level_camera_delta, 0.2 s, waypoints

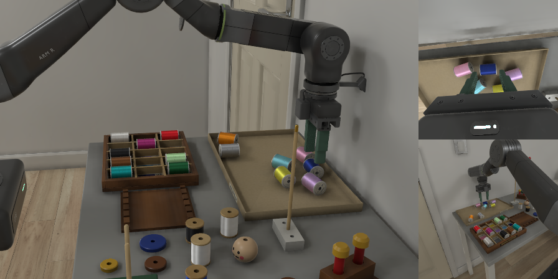R 224 412 950, 0 100 0, 16 0 -99, 50. Base. Camera 471, 0 38 93, 100 -1 0

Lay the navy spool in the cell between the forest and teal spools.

R500503500 B500500500
